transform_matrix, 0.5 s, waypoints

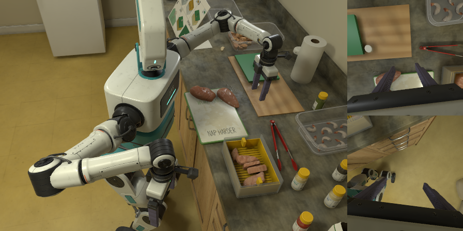R 269 -395 159, 0 0 -100, 0 -100 0, 128. L 466 291 129, 0 -1 -100, 56 -83 1, 70. Base. Camera 451 -846 1048, -23 66 -71, 94 34 2
right matrix: 1.000 0.000 0.001 0.269 0.000 -1.000 0.002 -0.395 0.001 -0.002 -1.000 0.159; gripper: 0.128
left matrix: 0.827 0.562 0.000 0.466 0.562 -0.827 -0.007 0.291 -0.004 0.006 -1.000 0.129; gripper: 0.070
base: 0.000 0.000 0.000

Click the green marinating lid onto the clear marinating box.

right matrix: 1.000 0.000 0.000 0.269 0.000 -1.000 0.001 -0.395 0.000 -0.001 -1.000 0.159
left matrix: 0.795 0.607 -0.002 0.442 0.607 -0.795 0.002 0.478 0.000 -0.002 -1.000 0.129
